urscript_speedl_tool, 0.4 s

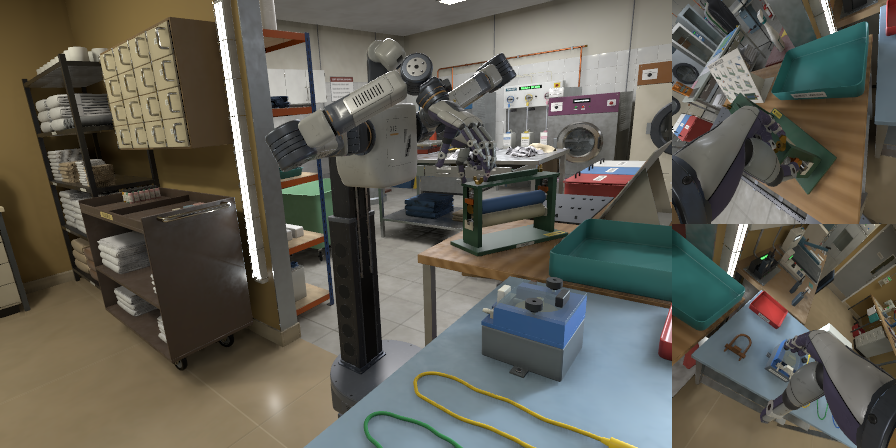R 271 120 886, 0 100 0, 74 0 -67, 96, tips 15 -12 123, 21 106 124, 4 106 125, -13 107 122, -28 104 102. L 390 208 1184, 0 100 0, -100 0 4, 28, tips 15 -18 124, 14 -79 126, 7 -43 74, -10 -40 66, -22 -39 59. Base. Camera 444, -2 26 97, 100 8 0

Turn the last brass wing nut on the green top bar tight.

speedl(in_tool([0.000, 0.000, 0.000, 0.00, 0.00, 0.00]), a=5) # right
rq_move(0) # right
set_thumb([0.000, 0.000, 0.000]) # right
set_index([0.000, 0.000, 0.000]) # right
set_middle([0.000, 0.000, 0.000]) # right
set_ring([0.000, 0.000, 0.000]) # right
set_little([0.000, 0.000, 0.000]) # right
speedl(in_tool([-0.062, 0.054, -0.001, 0.00, 0.00, 0.00]), a=5) # left
rq_move(184) # left
set_thumb([0.000, 0.000, 0.000]) # left
set_index([0.002, 0.005, 0.000]) # left
set_middle([0.000, 0.000, 0.000]) # left
set_ring([0.000, 0.000, 0.000]) # left
set_little([0.000, 0.000, 0.000]) # left
set_base([0.000, 0.000, 0.000])
